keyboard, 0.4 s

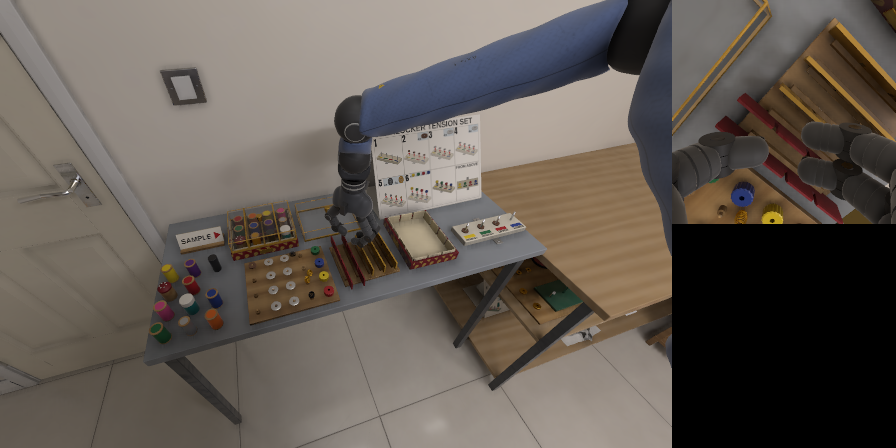R 40 586 562, -1 100 0, 84 1 -54, 23, tips 0 -23 159, 15 22 160, -15 22 160. Base. Head 4 43. Camera 659, 0 69 72, 100 0 0

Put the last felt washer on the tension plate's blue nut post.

> a93 s21 q15 x1
